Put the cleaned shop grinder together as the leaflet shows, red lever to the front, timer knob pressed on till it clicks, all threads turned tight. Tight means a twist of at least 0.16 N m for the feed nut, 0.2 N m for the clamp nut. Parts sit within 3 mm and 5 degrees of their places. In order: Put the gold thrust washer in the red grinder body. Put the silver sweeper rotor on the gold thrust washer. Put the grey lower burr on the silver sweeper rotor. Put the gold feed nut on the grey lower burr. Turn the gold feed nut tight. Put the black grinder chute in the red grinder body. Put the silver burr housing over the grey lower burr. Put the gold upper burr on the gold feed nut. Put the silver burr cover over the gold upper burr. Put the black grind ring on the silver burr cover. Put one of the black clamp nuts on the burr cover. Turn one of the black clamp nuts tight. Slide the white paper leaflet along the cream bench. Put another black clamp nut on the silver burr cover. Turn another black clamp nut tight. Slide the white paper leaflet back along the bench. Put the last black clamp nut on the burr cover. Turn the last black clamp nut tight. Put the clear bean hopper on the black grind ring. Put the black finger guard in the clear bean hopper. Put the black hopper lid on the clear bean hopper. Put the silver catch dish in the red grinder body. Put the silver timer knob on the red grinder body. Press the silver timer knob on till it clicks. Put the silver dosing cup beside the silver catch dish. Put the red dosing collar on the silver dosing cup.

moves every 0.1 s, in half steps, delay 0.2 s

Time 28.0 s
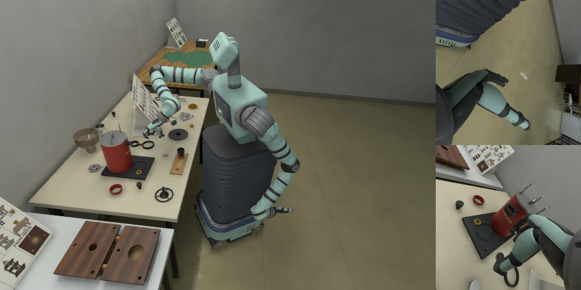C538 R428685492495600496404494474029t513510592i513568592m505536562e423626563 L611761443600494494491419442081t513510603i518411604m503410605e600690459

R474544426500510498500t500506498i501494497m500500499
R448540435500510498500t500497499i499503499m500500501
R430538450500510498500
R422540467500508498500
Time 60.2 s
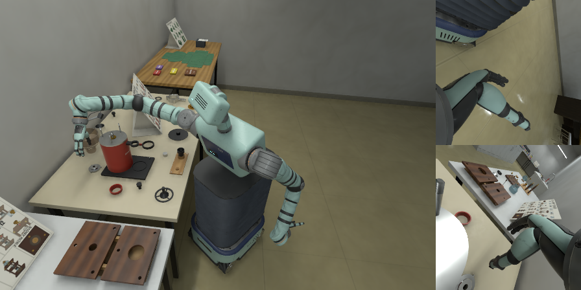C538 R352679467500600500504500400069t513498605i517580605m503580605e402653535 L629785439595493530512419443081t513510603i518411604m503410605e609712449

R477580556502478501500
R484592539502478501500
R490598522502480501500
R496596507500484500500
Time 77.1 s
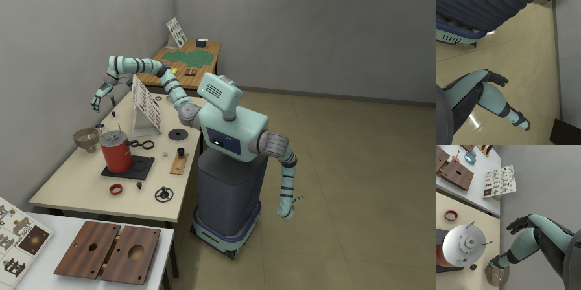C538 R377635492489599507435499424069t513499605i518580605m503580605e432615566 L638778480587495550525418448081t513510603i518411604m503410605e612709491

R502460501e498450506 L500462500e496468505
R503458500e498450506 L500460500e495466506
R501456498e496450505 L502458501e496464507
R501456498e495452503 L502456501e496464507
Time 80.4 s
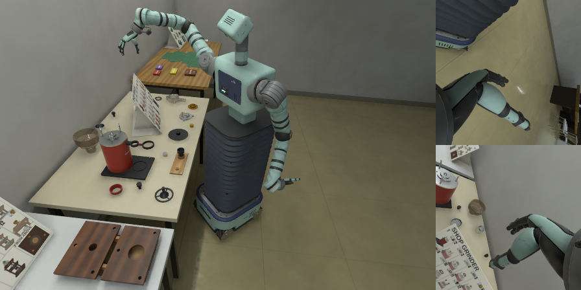C538 R388602594494599511411499455069t513499605i518580605m503580605e466576647 L626743483599494512502418442081t513510603i518411604m503410605e601679510

B495491486
B491483472
B485474457
R505498520 B480466445
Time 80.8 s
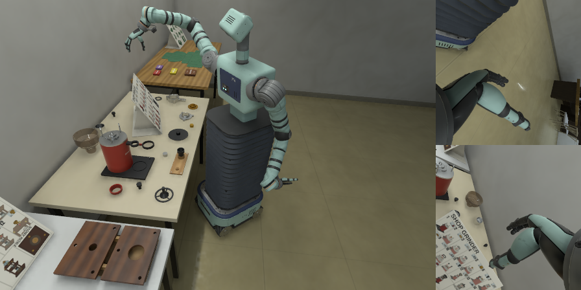C538 R390602604495599513408500460069t513499605i518580605m503580605e472576657 L622744482600493507499419441081t513510603i518411604m503410605e599679512

B477461437
B475460433
B476461434
B478463439
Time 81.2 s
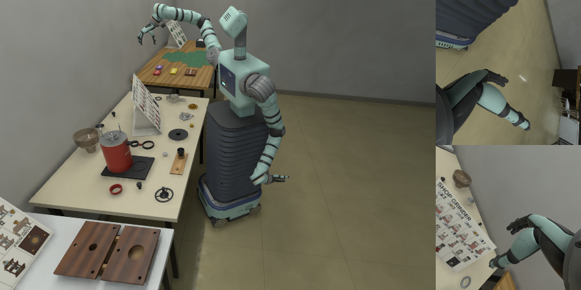C538 R403602651497599513403500477069t513499605i518580605m503580605e494575688 L610743489599493490488419443081t513510603i518411604m503410605e591679522

B482469449
B486477461
B491485476
hold
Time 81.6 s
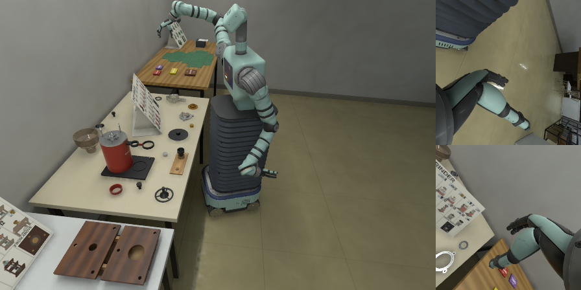C538 R423602692499599513400500494069t513499605i518580605m503580605e516576710 L599743496596493472479418446081t513510603i518411604m503410605e586679530

hold
hold
hold
hold
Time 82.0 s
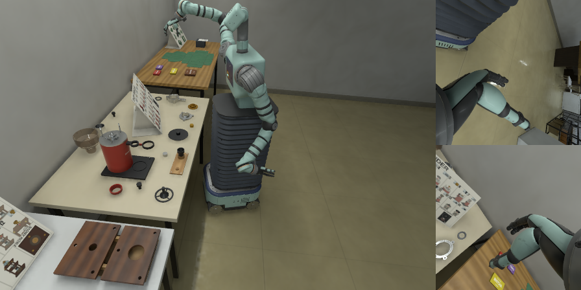C538 R427602697499599513400500497069t513499605i518580605m503580605e519576712 L597744497595493470477419446081t513510603i518411604m503410605e586679531

hold
hold
hold
hold
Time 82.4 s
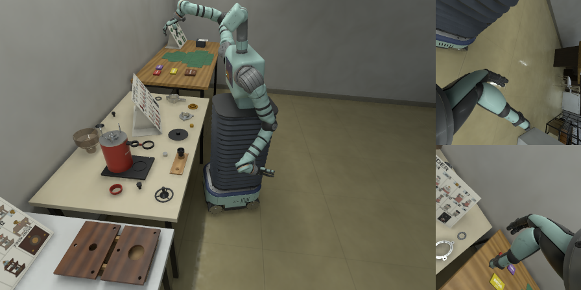C538 R427602697499599513400500497069t513499605i518580605m503580605e519576712 L597743497595493470477419447081t513510603i518411604m503410605e586679532

hold
R494524497500502500500
R483554496498506500500
R475576493496508500500
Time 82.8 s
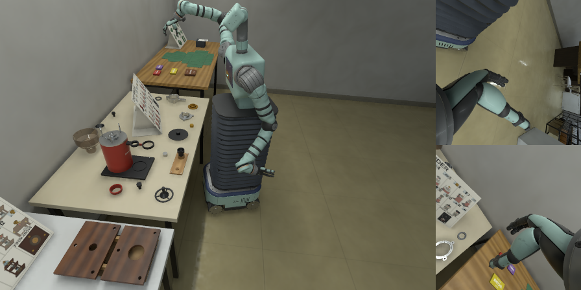C538 R427603697499599513400500497069t513499605i518580605m503580605e518576712 L597744497595493470477419446081t513510603i518411604m503410605e586679532

R471590491496508500500
R469598492498510500500
R469598490496510500500
R469598490496510500500
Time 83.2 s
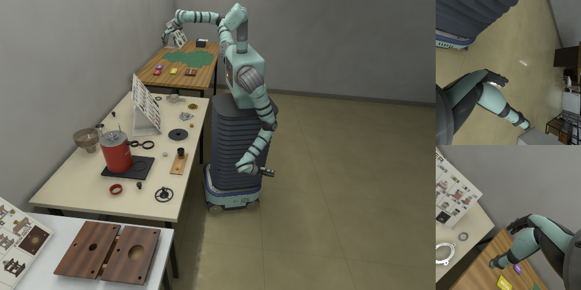C538 R421622696501599511400500503069t513499605i518580605m503580605e512581714 L597744497595493470477419446081t513510603i518411604m503410605e586679532

R469598492498510502500
R471600491498510502500
R471598489496510502500
R469598490496510502500
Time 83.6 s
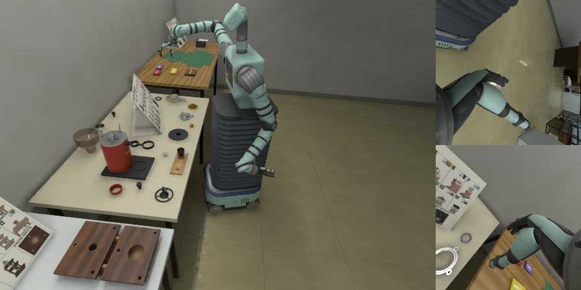C538 R413645694501600508401500511069t513499605i518580605m503580605e503595716 L597743497595493470477419446081t513510603i518411604m503410605e586679532

R469598492496510500500
R471598491498510500500
R469598492498510502500
R469598492498510502500
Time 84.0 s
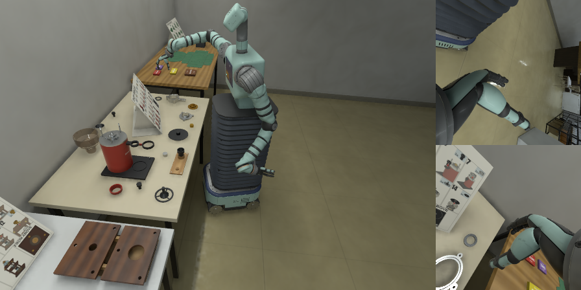C538 R406667692502600505402501518069t513499605i518580605m503580605e494612715 L597743497595493470477419446081t513510603i518411604m503410605e586679532

R469598492498510502500
R471598491498510504500
R471598491496510504500e470568463
R471596493498510502500
